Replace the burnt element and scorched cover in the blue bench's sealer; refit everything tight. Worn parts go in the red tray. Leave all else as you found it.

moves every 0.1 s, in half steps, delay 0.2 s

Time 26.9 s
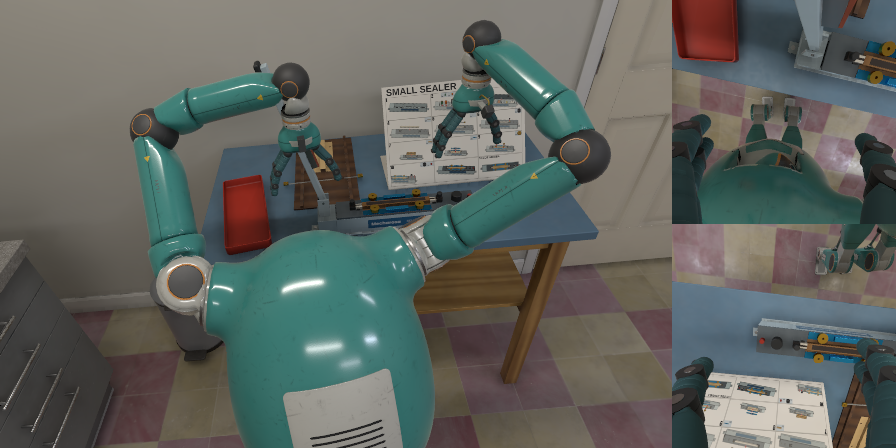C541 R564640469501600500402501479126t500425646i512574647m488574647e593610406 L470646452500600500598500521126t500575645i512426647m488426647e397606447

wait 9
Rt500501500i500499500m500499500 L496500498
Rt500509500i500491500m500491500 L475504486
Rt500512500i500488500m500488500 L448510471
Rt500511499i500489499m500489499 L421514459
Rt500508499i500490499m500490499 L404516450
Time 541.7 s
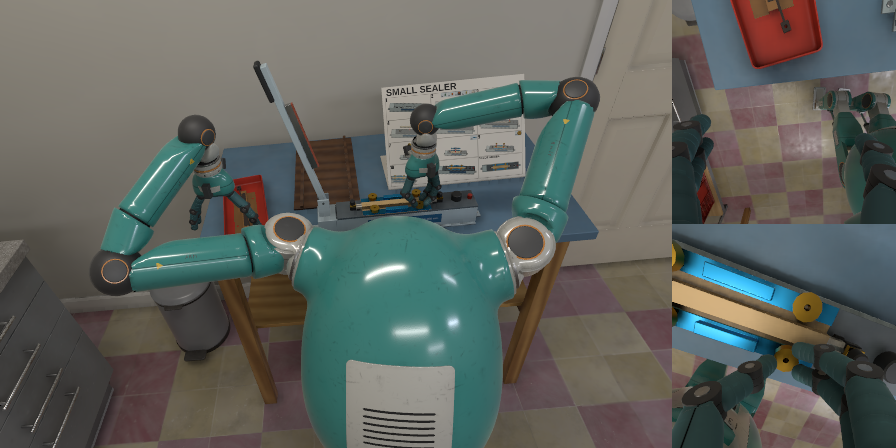C541 R540685475500600500590500543013t500485645i512515646m488514646e611610456 L421664441500600500599500488126t500575645i512426647m488426647e386642386

R500498500500408500500t500497500m500504500e507518512
R502500500502386502500t500497500
R502500500502380502500t500497500m500502500
R502500500502380500500e507526514
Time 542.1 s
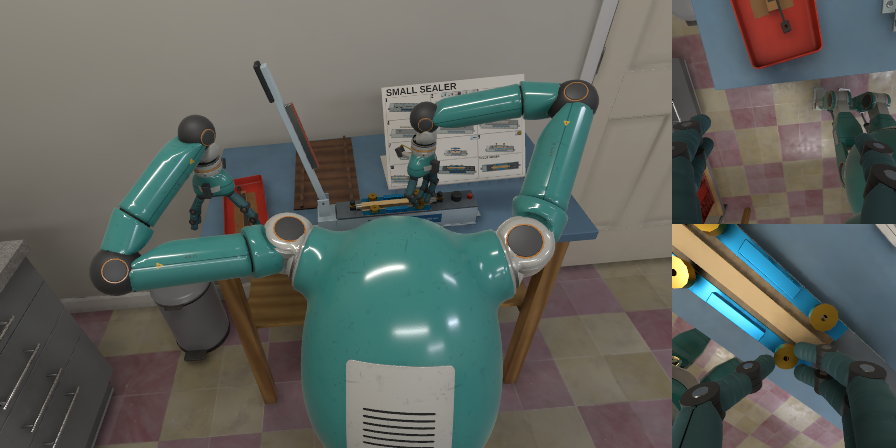C541 R540684475500600500562500579017t500483645i512517646m488517646e611612457 L421664441500600500599500488126t500575645i512426647m488426647e386642386

R500500500502380500500t500501500i500498500m500498500
R500500500500382500500t500503500i500499500e505522512
R502502500500382500500t500502500
R500500502502380502500t500502500i500498500m500498500
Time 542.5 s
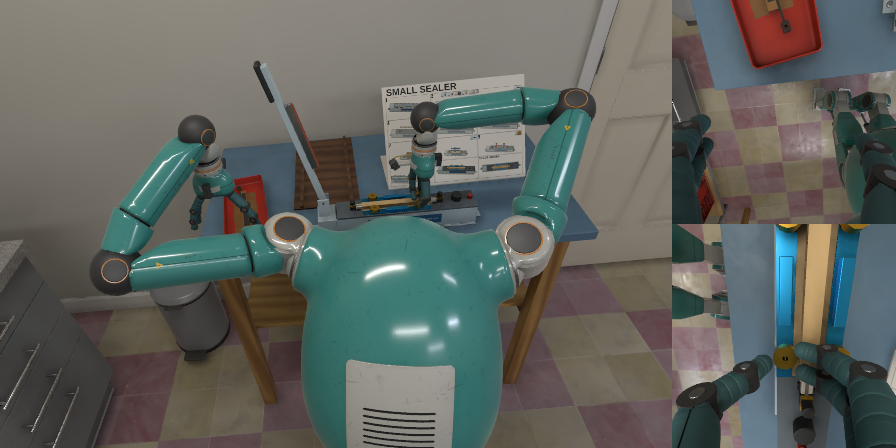C541 R540684475500600500477500597018t500481645i512517646m488517646e613618460 L421664441500600500599500488126t500575645i512426647m488426647e386641386

R500502500500380502500t500500501i500499501m500500501e503526512
R500500502500380500500t500503499i500498499m500498499
R500500502502380500500t500499500i500500501m500501500
R500500502502380502500i500501500e501522510
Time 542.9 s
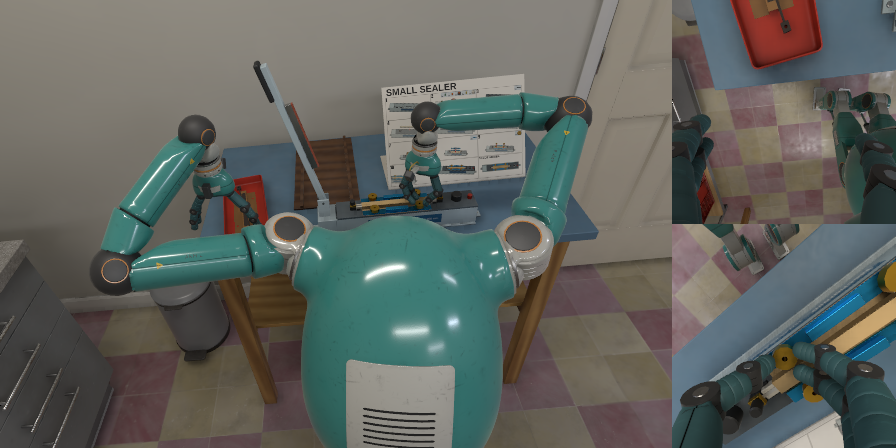C541 R540684475500600499410500544015t500483645i512516646m488516647e614624463 L421664441500600500599500488126t500575645i512426647m488426647e386641386

R500502500500382502500t500498501
R500500500502382500500
R500502500502380500500e497522510
R498500502500380502500
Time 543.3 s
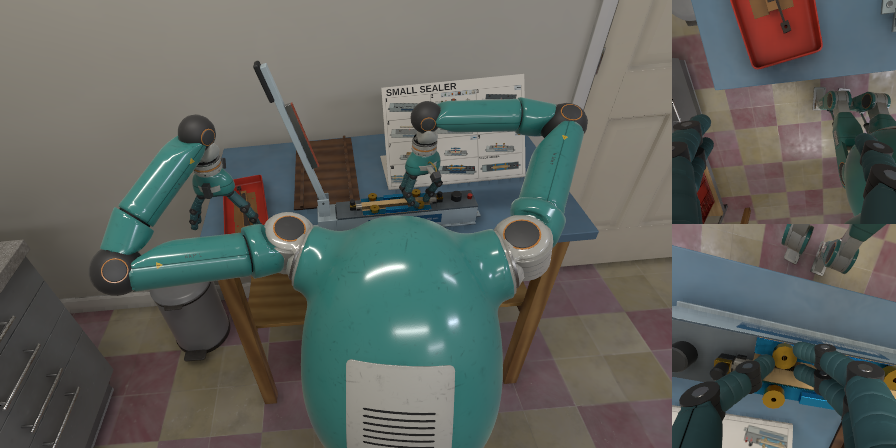C541 R540684475500600500409500458016t500483645i512516646m488516646e614629465 L421664441500600500599500488126t500575645i512426647m488426647e386641386

R498500502500380502500
R498500500502380500500e495522510
R498500500502382500500
R498500500500382500500
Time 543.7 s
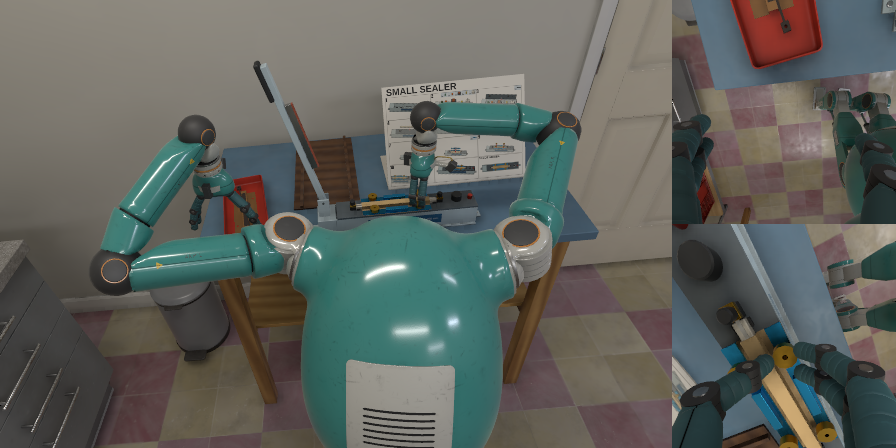C541 R539684475500600500476500403017t500482646i512517646m488516647e614635468 L421664441500600500599500488126t500575645i512426647m488426647e386641386

R498502500500382502500e495522508
R500502498500380502500
R500500498502388502500t500501500
R500506500502430500500t500504498i500498499m500497499
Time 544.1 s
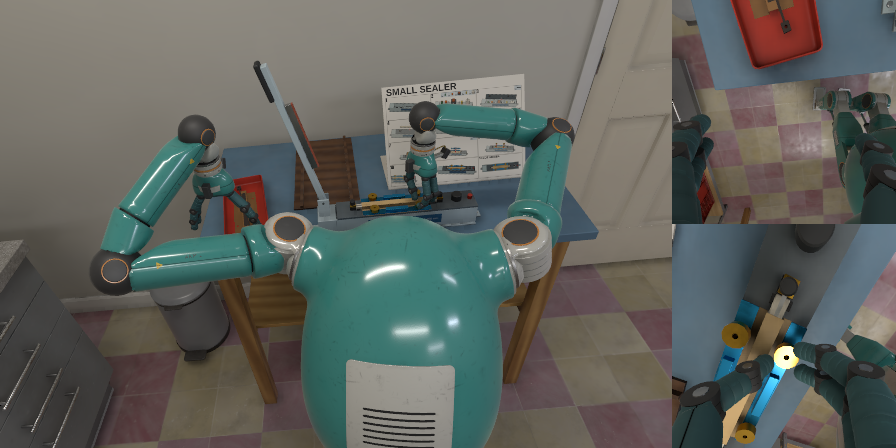C541 R539684475500600500560500420017t500482646i512517646m488516647e612640470 L421664441500600500599500488126t500575645i512426647m488426647e386641386

R500510500500474500500t500504500i500497500m500497500
R500510500t500502500i500499500m500499500
Rt500504499i500497499m500497499
hold
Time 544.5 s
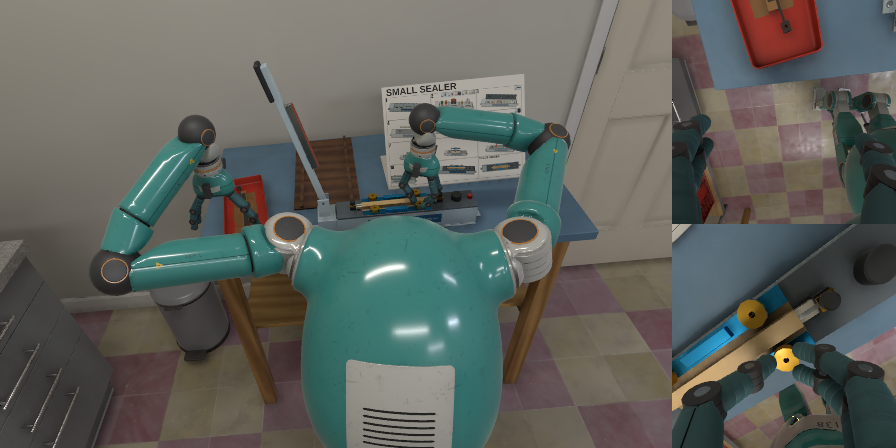C541 R539685475500600500588500452013t500485645i512516646m488515646e612644471 L421664441500600500599500488126t500575645i512426647m488426647e386641386

R500506500500510500500
R500506500500550498500e504488498
R502506500498594498500
R502506500498616500500e509476489
R502506500498622500500
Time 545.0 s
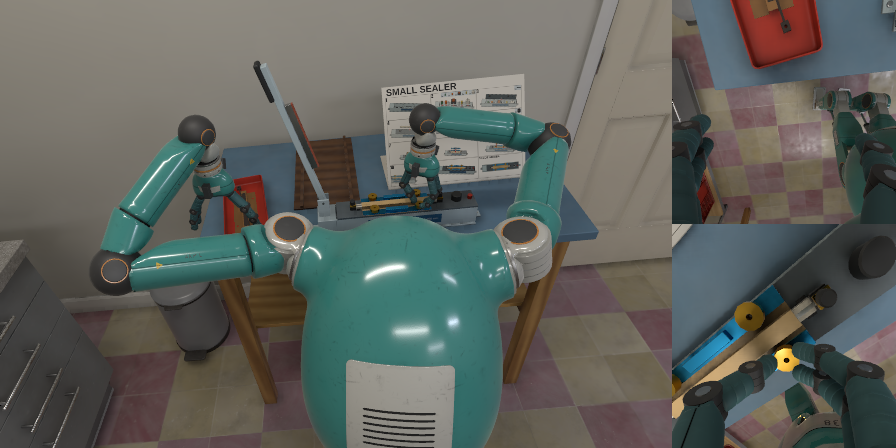C541 R539685475500600500580500440012t500485645i512515646m488515646e612643471 L421664441500600500599500488126t500575645i512426647m488426647e386641386

R502506500498622498500
R502506498498622498500e503478492
R500506498498622498500
R500506498498622498500e503472490
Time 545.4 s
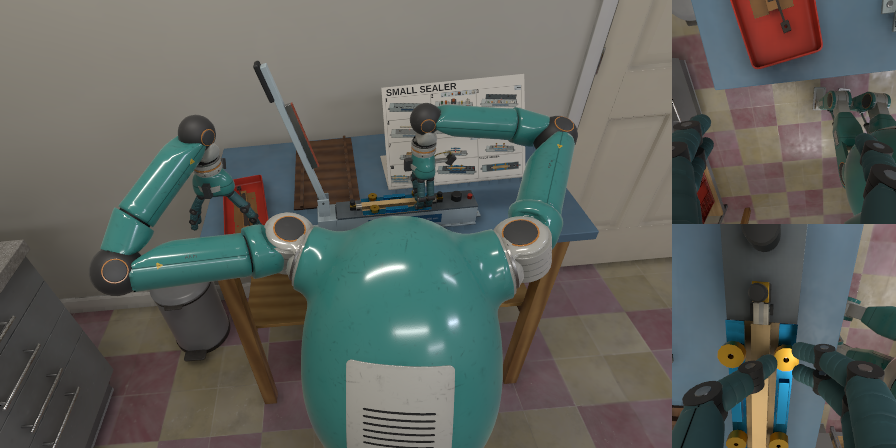C541 R539685476500600500506500400012t500485645i512515646m488515646e613638469 L421664441500600500599500488126t500575645i512426647m488426647e386641386

R500504498498622500500
R500504498498622500500
R500506498498622500500
R500506496498622500500i500499500e501474488
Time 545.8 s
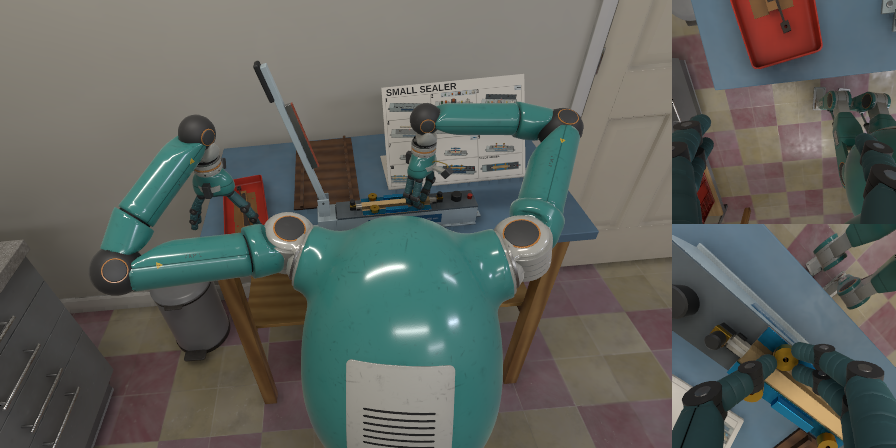C541 R540685475500600500426500433012t500485645i512515645m488514646e614633466 L421664441500600500599500488126t500575645i512426647m488426647e386641386

R500504496498622498500m500499500
R498504498498622498500
R498504498498624500500e499478490
R498504498498624500500
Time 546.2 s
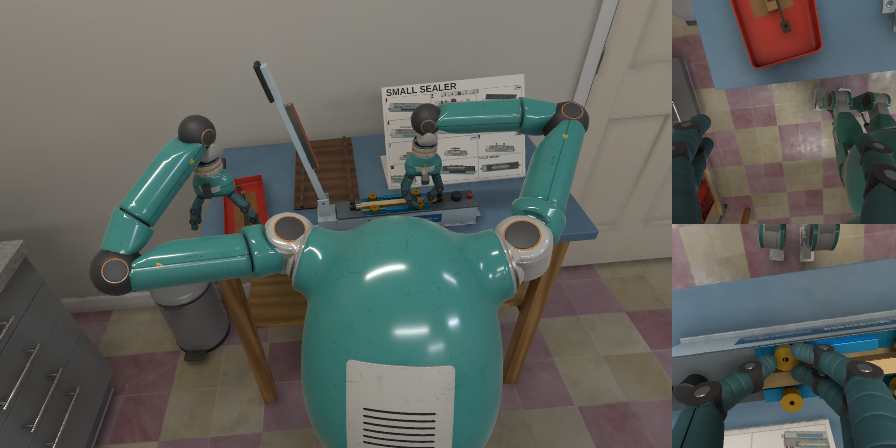C541 R540685475501600500401501515012t500485645i512514645m488514646e614627464 L421664441500600500599500488126t500575645i512426647m488426647e386641386

R498506498498622500500e495474488
R498504500500622500500
R498504500500622500500
R498504500498622500500m500498499e495472486
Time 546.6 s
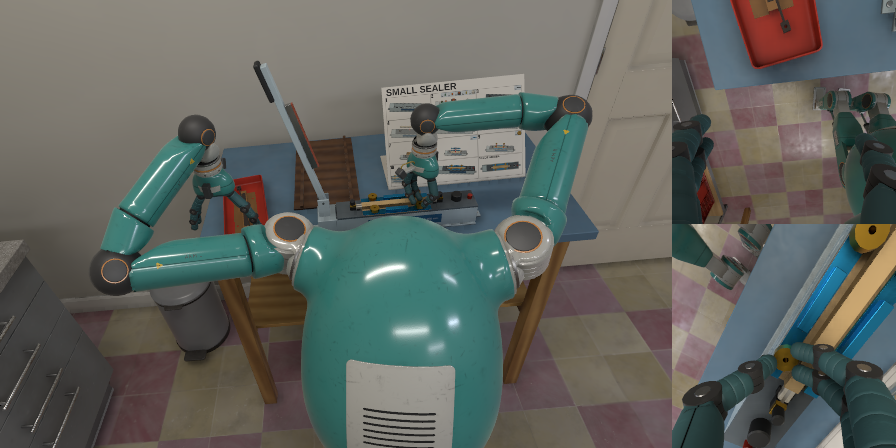C541 R540685475501600500441501580012t500485645i512514645m488514646e614622462 L421664441500600500599500488126t500575645i512426647m488426647e386641386

R498504502498622500500
R498504502498622500500t500503499
R498504502498622500500e491474487
R500504502498614498500
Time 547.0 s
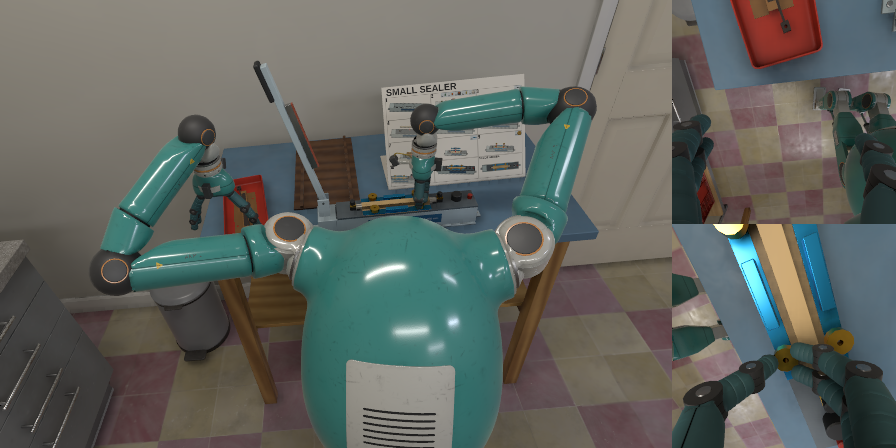C541 R540685475500600500535500593010t500486645i512514645m488514646e613617459 L421664441500600500599500488126t500575645i512426647m488426647e386641386

R500504502500574498500
hold
hold
hold
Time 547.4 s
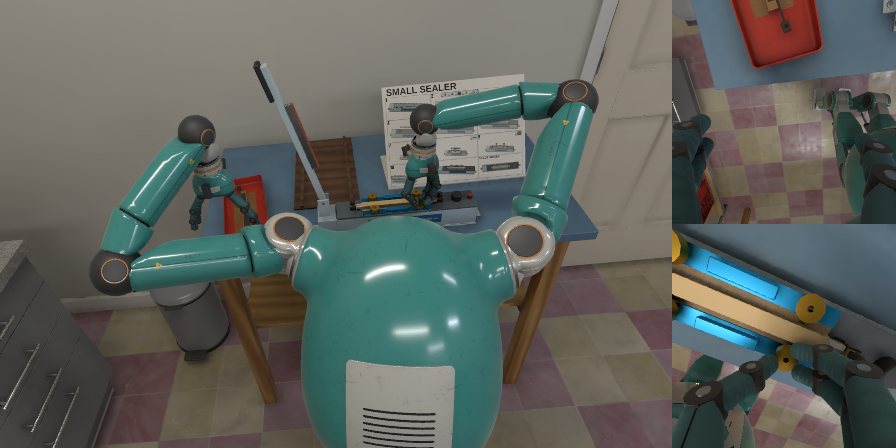C541 R540685475501600500589500545010t500486644i512514645m488514646e611612457 L421664441500600500599500488126t500575645i512426647m488426647e386641386

R500498500500502500500t500501500m500499500
R500492500500494500500t500501500m500500501
R500494500500454502500t500498500i500502500m500502500
R502498500500408502500t500496500m500503500e509520509
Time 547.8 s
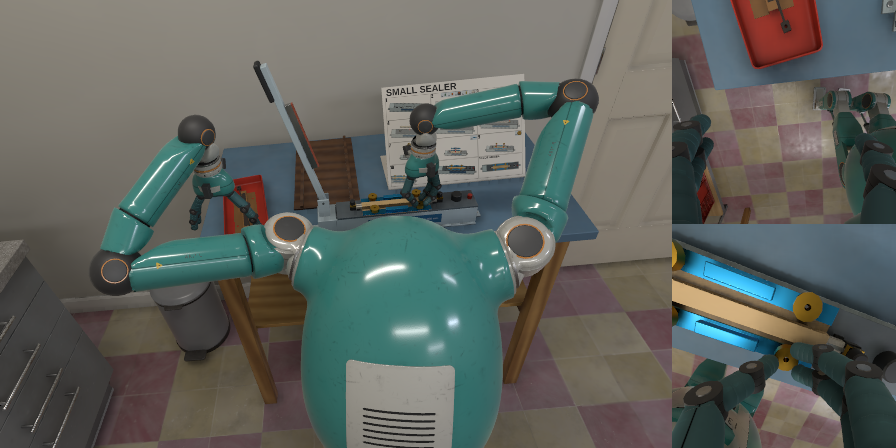C541 R540685475501600500590500544010t500487644i512514645m488514646e611612457 L421664441500600500599500488126t500575645i512426647m488426647e386641386

R502500500502386500500t500495501i500503501
R500500500502380500500i500503501m500502501
R500500500502382500500t500497501m500502501e507524512
R502500500500380502500t500499501
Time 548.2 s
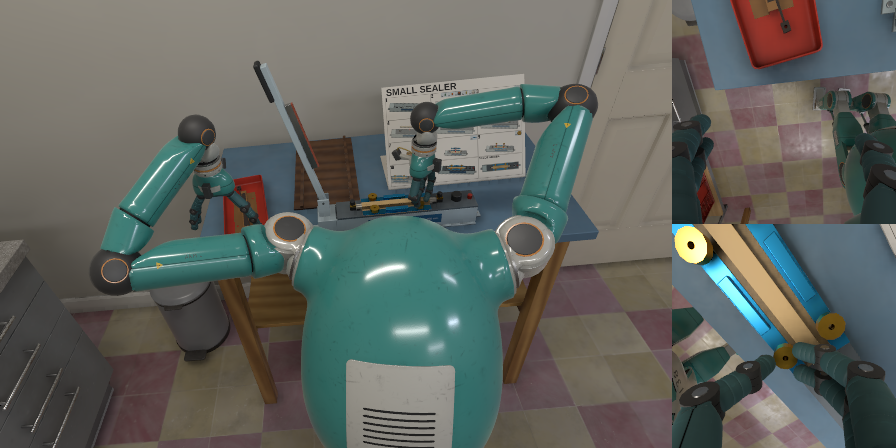C541 R540684475500600500543500590016t500483645i512516646m488516646e613615458 L421664441500600500599500488126t500575645i512426647m488426647e386641386

R502500500500382502500t500504499i500497499m500497499e507526512
R502500502502382502500t500502500i500499500m500498500
R500500502502380500500t500506498i500496499m500495499e501522512
R500502500502380500500t500499501i500500501m500500501
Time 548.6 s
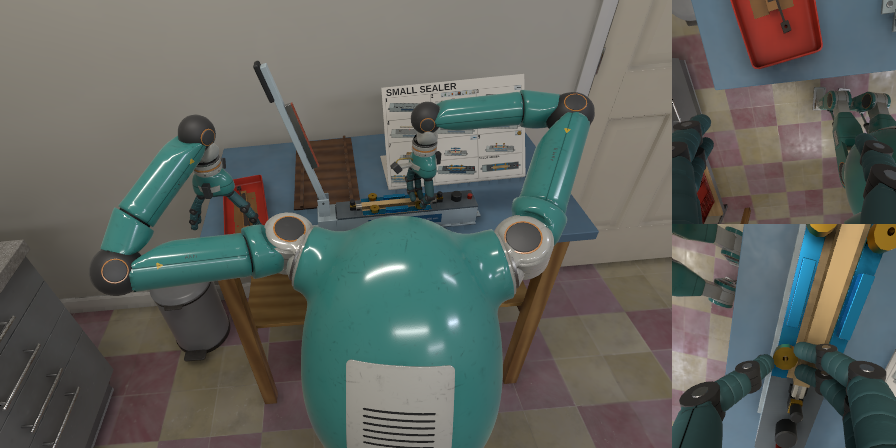C541 R540684475500600500457500590016t500483645i512516646m488516646e614621461 L421664441500600500599500488126t500575645i512426647m488426647e386642386

R500500500502380500500
R500500500500380500500t500497501e499524512
R500502502500382500500t500499500m500501500
R500502502500390502500t500501500i500499500m500499500e501520508
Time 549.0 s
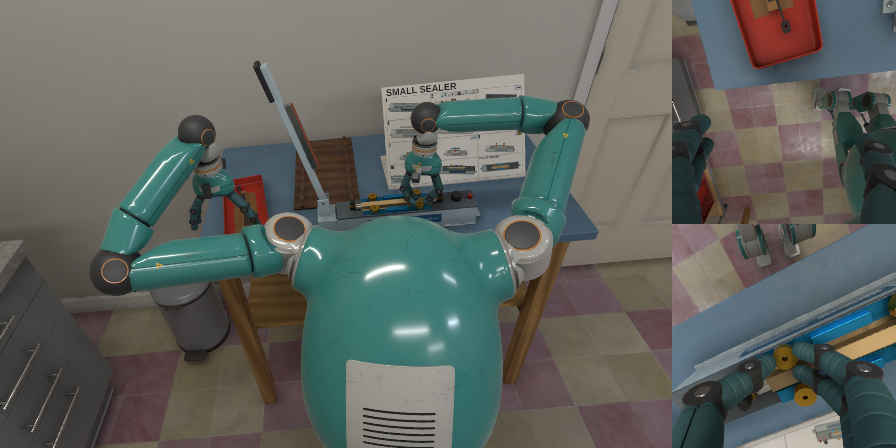C541 R540684475500600500403500524015t500484646i512516647m488515647e614627464 L421664441500600500599500488126t500575645i512426647m488426647e386641386

R500506502500430502500i500498500
R500510500500474500500t500504500i500496500m500496500
Rt500504499i500497499m500496499
R500506500t500506497i500496498m500496498
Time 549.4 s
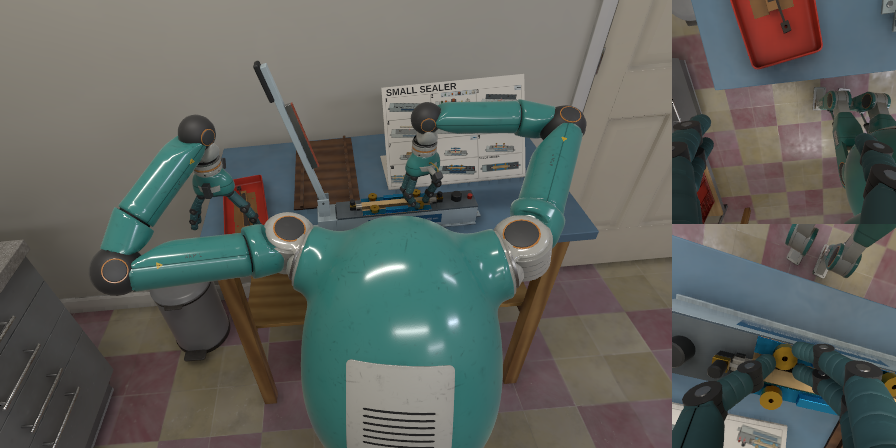C541 R540684475500600500407500462014t500484646i512515647m488515647e615631466 L421664441500600500599500488126t500575645i512426647m488426647e386641386

hold
R500506500500508500500t500505498i500497499
R500506498500550500500t500504499
R500506498500594500500
R500506498498616498500e499476490
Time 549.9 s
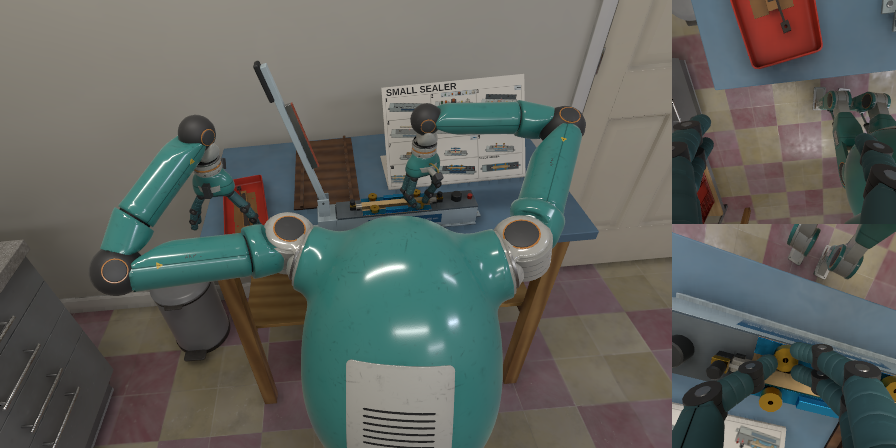C541 R540685475500600500408500461011t500486645i512514646m488514646e614631466 L421664441500600500599500488126t500575645i512426647m488426647e386641386

R498506498498622498500
R498506498498622500500
R498506498498612500500
R500506500498572500500e497482492
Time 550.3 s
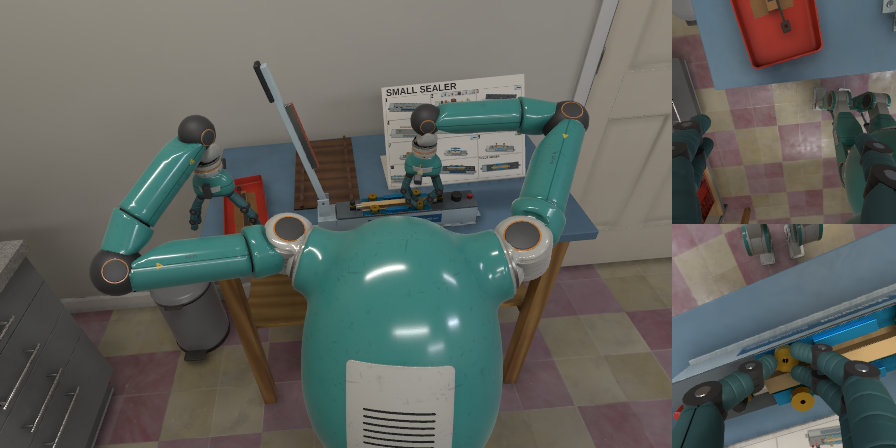C541 R540685475501600500407501537011t500485645i512513646m488513646e614627464 L421664441500600500599500488126t500575645i512426647m488426647e386642386

R500506500500530500500
hold
hold
R500506500498550500500
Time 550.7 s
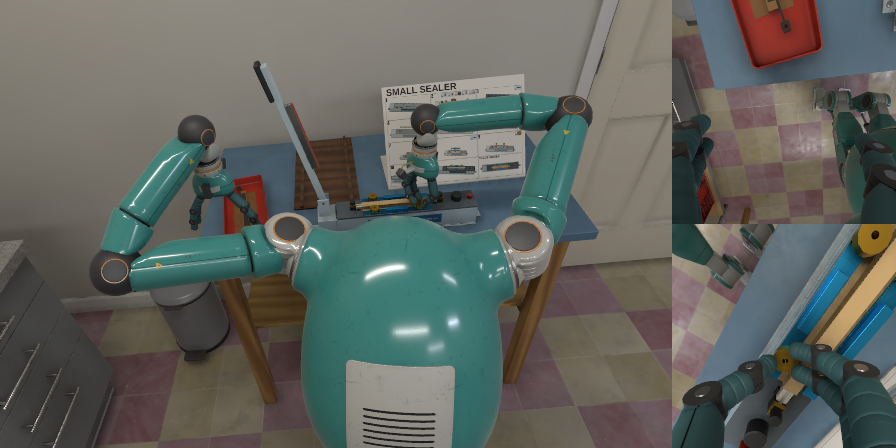C541 R540685475500600500439500579011t500485645i512513646m488514646e614623462 L421664441500600500599500488126t500575645i512426647m488426647e386641386

R500506500498592498500
R500506502500572498500
Ri500501500m500493498
R504506500500508500500i500499500m500494499
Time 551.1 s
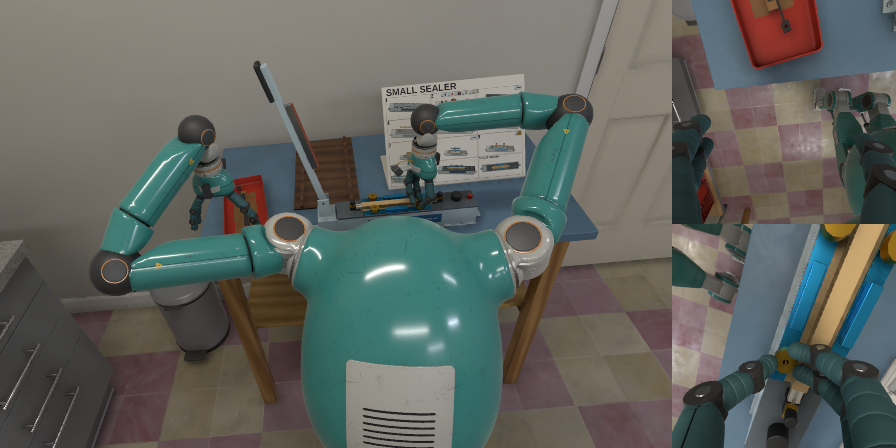C541 R539685474500600500467500595010t500486645i512511646m488515646e614622462 L421664441500600500599500488126t500575645i512426647m488426647e386641386

hold
R502508500
R502508500500510500500
R502508500498550500500
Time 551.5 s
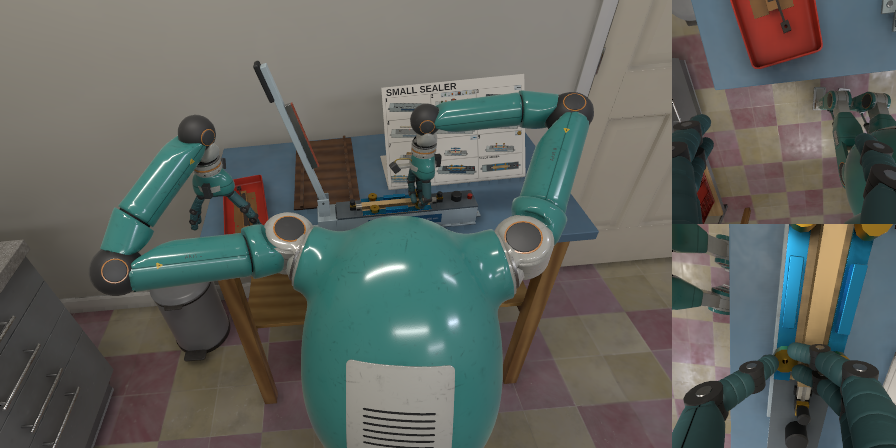C541 R540685475500600500479500598009t500486645i512511645m488514646e614621461 L421664441500600500599500488126t500575645i512426647m488426647e386641386

R502508500498594498500e495478490
R500506500498618498500t500504499e491470487
R500508500498614498500
R504508500498574498500
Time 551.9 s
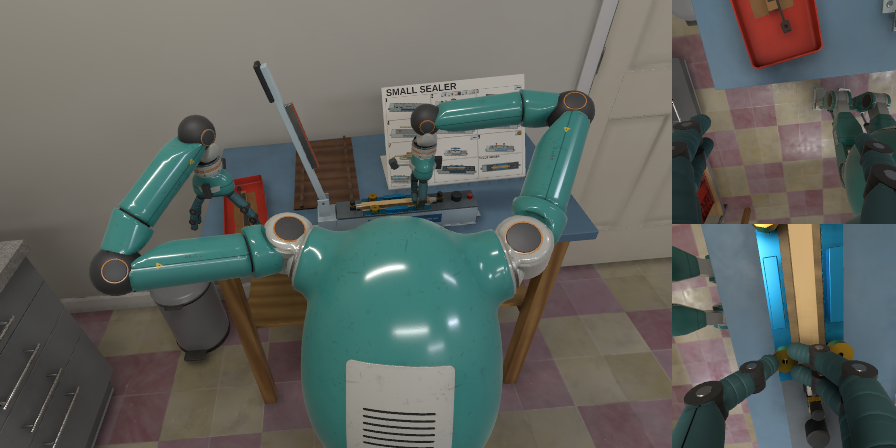C541 R540685475500600500514500599008t500487644i512511646m488514646e613619460 L421664441500600500599500488126t500575645i512426647m488426647e386641386

hold
hold
hold
R502500500500500500500
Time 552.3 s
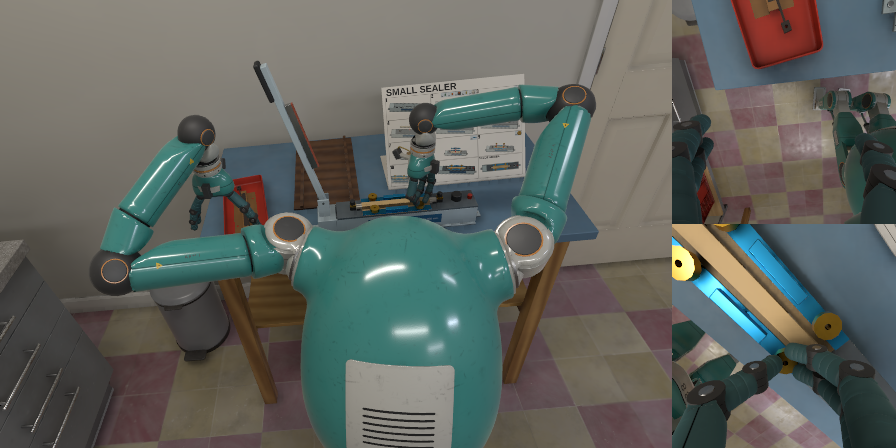C541 R539685475500600500562500578005t500490643i512509645m488515647e612616459 L421664441500600500599500488126t500575645i512426647m488426647e386642386

hold
Rt500502500m500494498
R500502498i500499499m500494498
Rt500504499m500494498
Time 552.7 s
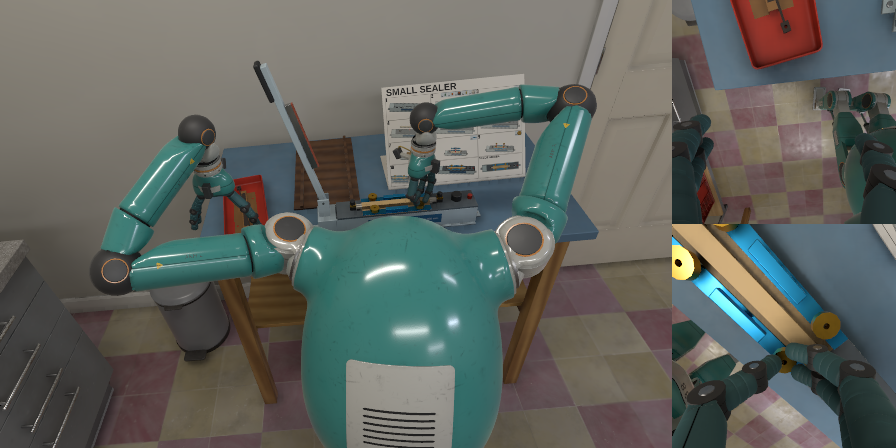C541 R539684475500600501562500579005t500489644i512510645m488514647e612616459 L421664441500600500599500488126t500575645i512426647m488426647e386642386

R500500500500500500500t500504498i500498499m500494498
Rt500505498m500493498
Rt500506497i500497499m500492497
Rt500507497i500496499
hold
Rt500504498i500499499m500494498
Rt500497500i500505501m500500499
Rt500492501i500509501m500505500
Rt500491502i500509502m500506501
hold
Rt500497500
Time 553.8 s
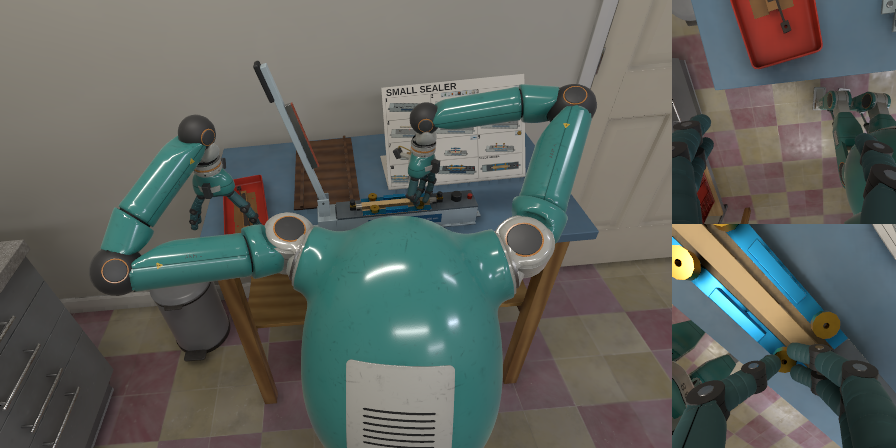C541 R539684475500600501562500579009t500487644i512513645m488514646e612615459 L421664441500600500599500488126t500575645i512426647m488426647e386642386

Rt500499500m500501500
R500498500
R500486498498498500500
R500470496498488500500
R494458500500460500500
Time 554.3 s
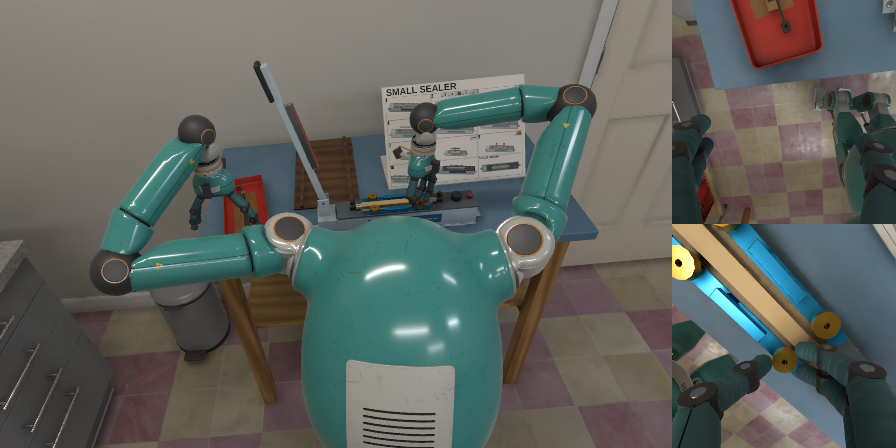C541 R539684475500600500562500579021t500480646i512518647m488519647e612615459 L421664441500600500599500488126t500575645i512426647m488426647e386642386

R486454505502430500500t500497500i500503500m500503500
R481454509502406500500t500489500i500512500m500511500e483502511
R479456511500394500500t500481500i500519500m500519500e479504515
R479460511500388500500t500476500i500525500m500525500e477510520
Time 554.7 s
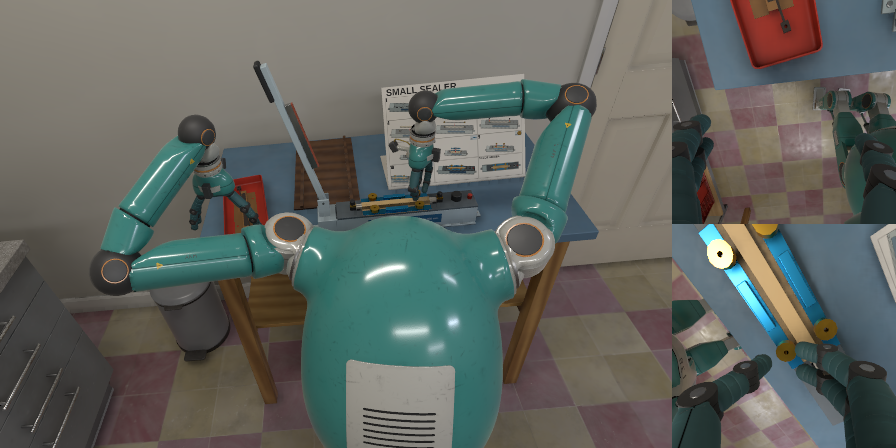C541 R538676476500600500537500593022t500480646i512519647m488519647e611615459 L421664441500600500599500488126t500575645i512426647m488426647e386642386

R479464511502388502500t500481500i500520500m500520500e475512520
R479466511502388502500e475514520
R477464512502388500500e471512520
R479466511502390500500e469514520
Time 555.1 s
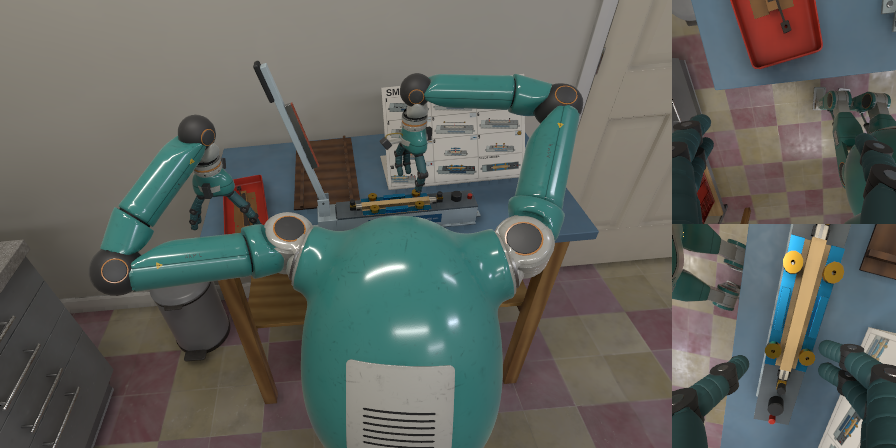C541 R533667478500600500459500591069t500456646i512543647m488543647e606617463 L421664441500600500599500488126t500575645i512426647m488426647e386641386

R479466509500392500500e469512518
R482474507500412500500e473508514
R488480507502438502500e484496503
R494490504500466502500e494490496
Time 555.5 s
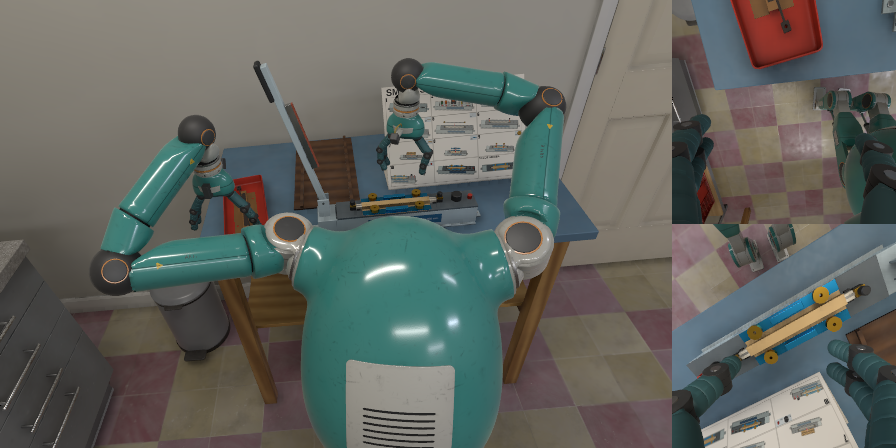C541 R528659480500600500405501532079t500452646i512548647m488548647e600619467 L421664441500600500599500488126t500575645i512426647m488426647e386642386

R498496500500488500500e498492496
hold
hold
hold
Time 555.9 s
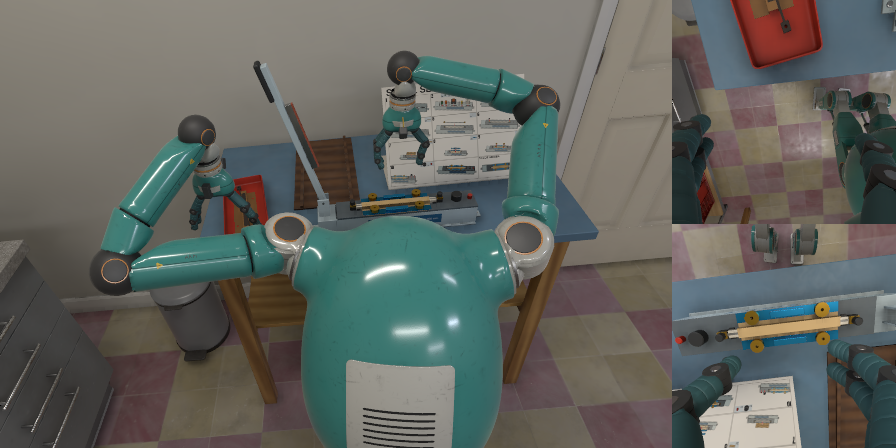C541 R527657481500600500400500502079t500452646i512548647m488548647e598618467 L421664441500600500599500488126t500575645i512426647m488426647e386642386

hold
hold
hold
hold
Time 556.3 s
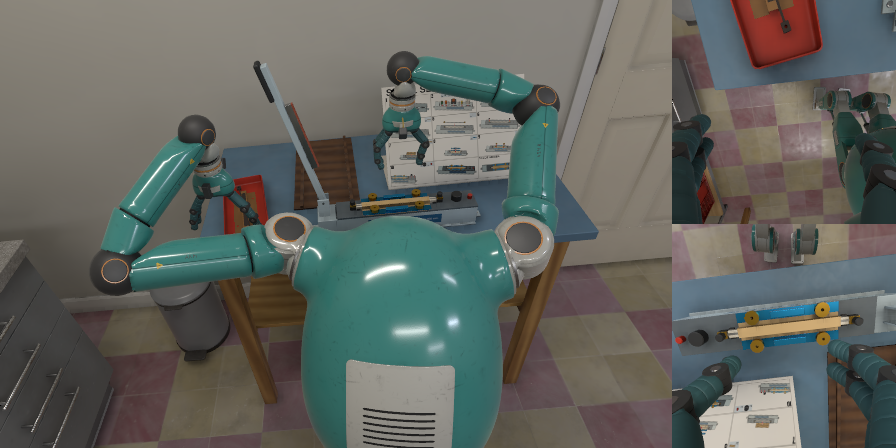C541 R527657481500600500400500502079t500452646i512548647m488548647e598618467 L421664441500600500599500488126t500575645i512426647m488426647e386642386

hold
hold
hold
hold
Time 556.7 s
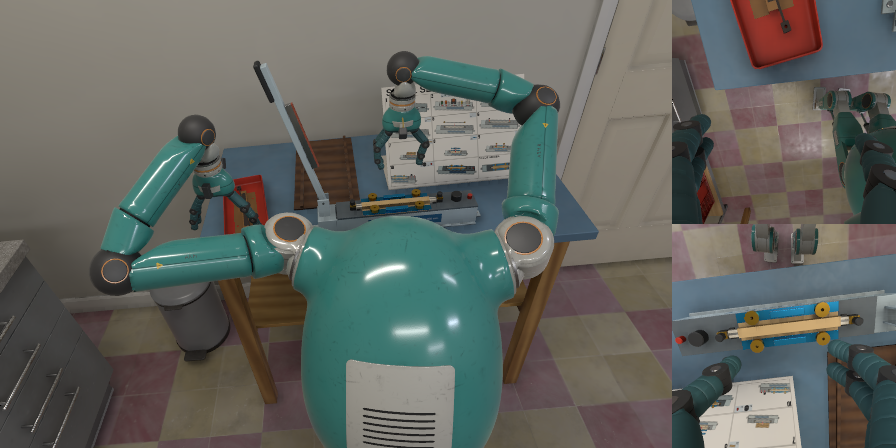C541 R527657481500600500400500502079t500452646i512548647m488548647e598618467 L421664441500600500599500488126t500575645i512426647m488426647e386642386

done
